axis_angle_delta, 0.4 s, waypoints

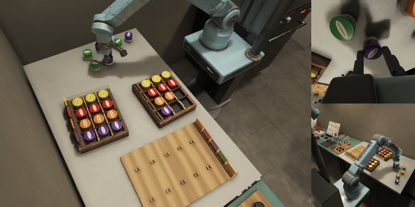R 632 -140 61, 1 0 -100, -71 -71 -1, 41. Base. Camera 914 581 861, -36 -41 -84, -83 55 9

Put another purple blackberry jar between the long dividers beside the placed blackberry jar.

position: -2.5 6.0 3.8; rotation: 0.00 0.01 1.00 30.7; gripper: 3.1
base: 0.0 0.0 0.0
